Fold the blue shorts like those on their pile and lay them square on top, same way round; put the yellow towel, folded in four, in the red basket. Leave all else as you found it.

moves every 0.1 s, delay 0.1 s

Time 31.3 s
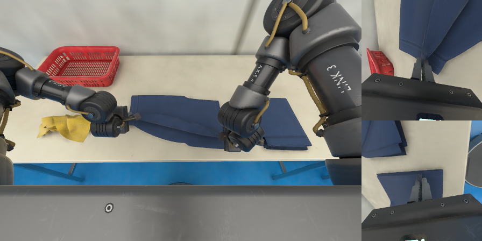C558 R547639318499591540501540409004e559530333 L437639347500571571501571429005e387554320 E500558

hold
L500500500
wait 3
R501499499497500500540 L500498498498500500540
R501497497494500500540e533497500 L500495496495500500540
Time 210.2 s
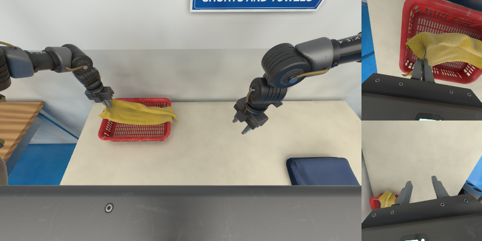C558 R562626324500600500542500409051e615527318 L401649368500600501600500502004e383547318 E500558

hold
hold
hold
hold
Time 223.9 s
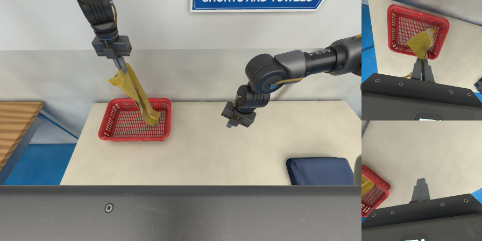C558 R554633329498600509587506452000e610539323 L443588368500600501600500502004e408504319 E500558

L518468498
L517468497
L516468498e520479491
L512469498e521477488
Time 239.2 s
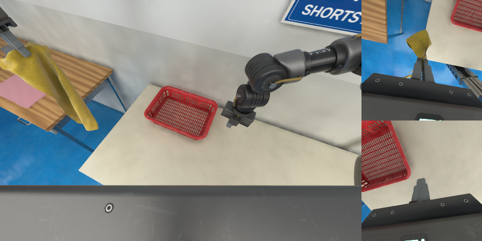C558 R554633329499600509587506452000e610539323 L376564354501600500591500459004e378493291 E500558

R499500500 L499500500
hold
hold
hold
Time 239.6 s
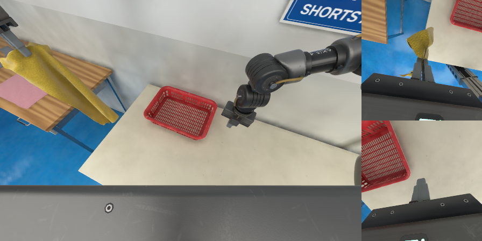C558 R554633329499600509587506452000e610539323 L376564354501600500591500459004e379493292 E500558

hold
hold
hold
hold
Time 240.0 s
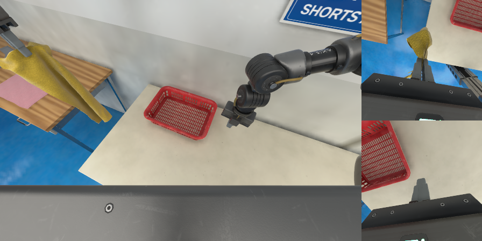C558 R554633329498600509587506452000e610539323 L376564354501600500591500459004e378493291 E500558

hold
hold
hold
hold
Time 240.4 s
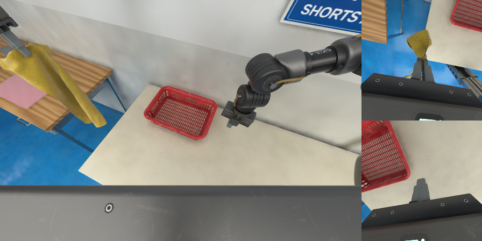C558 R554633329499600509587506452000e610539323 L376564354501600500591500459004e378493292 E500558

hold
hold
hold
hold
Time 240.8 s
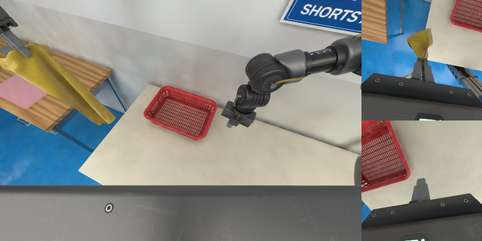C558 R554633329498600509587506452000e610539323 L376564354501600500591500459004e378493292 E500558

hold
hold
hold
hold
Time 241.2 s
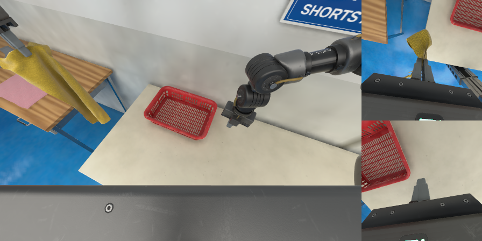C558 R554633329498600509587506452000e610539323 L376564354501600500591500459004e378493292 E500558

hold
hold
hold
hold
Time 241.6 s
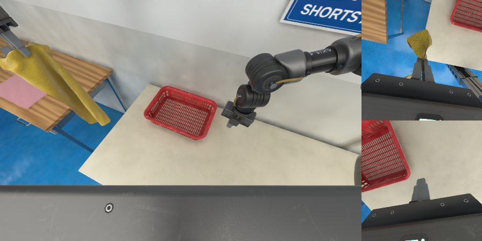C558 R554633329498600509587506452000e610539323 L376564354501600500591500459004e378493292 E500558

hold
hold
hold
hold
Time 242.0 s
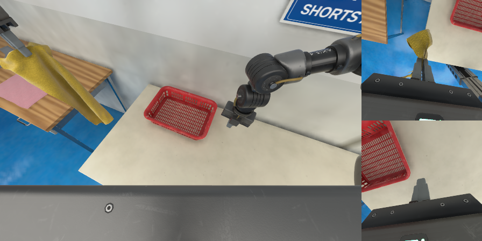C558 R554633329498600509587506452000e610539323 L376564354501600500591500459004e378493292 E500558

hold
hold
hold
hold
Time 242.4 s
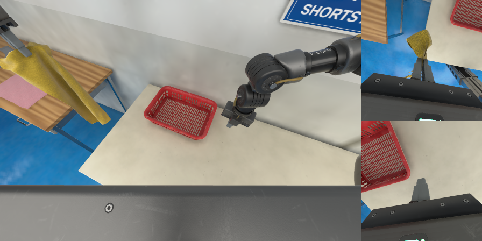C558 R554633329498600509587506452000e610539323 L376564354501600500591500459004e378493292 E500558

hold
hold
hold
hold
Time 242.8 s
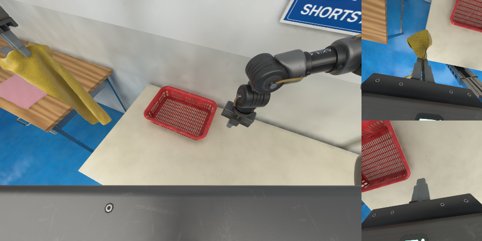C558 R554633329498600509587506452000e610539323 L376564354501600500591500459004e378493292 E500558

L492504506
L483508512
L476515518
L474521520500500501500
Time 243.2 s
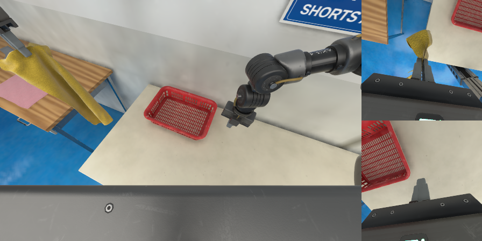C558 R554633330498600509587506452000e610539324 L372566357501600500591499459004e380497297 E500558

L478528518
L484531514500499501500
L490535509
L494537506
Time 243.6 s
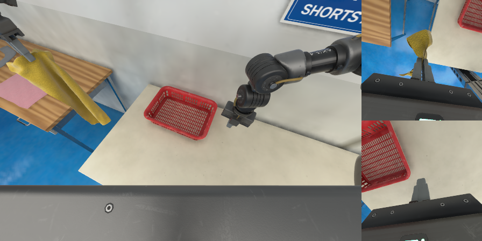C558 R554633329499600509587506452000e610539323 L364578364500600500591500459004e380506304 E500558

L497535504
L499528504
L499517502
hold
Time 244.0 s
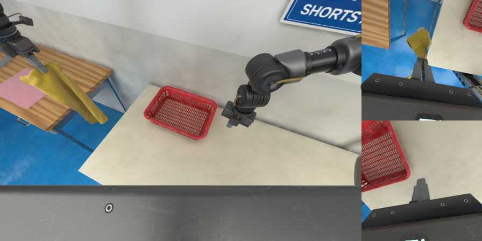C558 R554633329499600509587506452000e610539323 L362591366500600500591500460004e377513305 E500558

hold
hold
hold
L500500500
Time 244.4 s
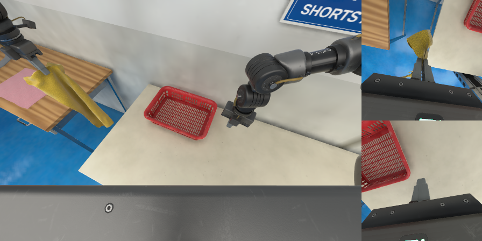C558 R554633329498600509587506452000e610539324 L362591366500600500591500460004e377513305 E500558

R500501500 L500502500
R500505500e500505500 L500505500e499507500
R500511500e500511500 L500510500e500512500
R500517500e500517500 L500516499e500518500
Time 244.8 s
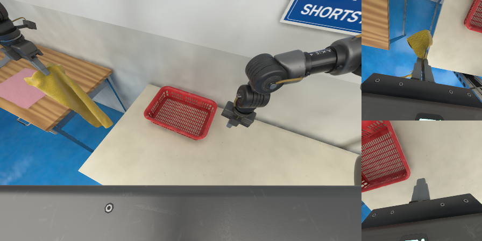C558 R554633329498600509587506452000e610540324 L362592366500600500591500460004e377514305 E500558

R500521500e500521500 L501521500e500521500
R500525500e500525500 L500526500e499524500
R500528500e500528501 L500528500e498526500
R500526500e500525500 L500526500e498524500
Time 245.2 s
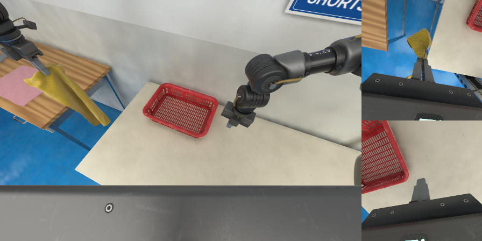C558 R554634329498600509587506452000e610541324 L362593366500600500591500459004e376515305 E500558

R500521500e500520500 L500520500e500520500
R500520499e500520500 L500519499e500520500
R501520499e500521500 L501519499e500521500
R500521500e500521500 L501521500e500521500
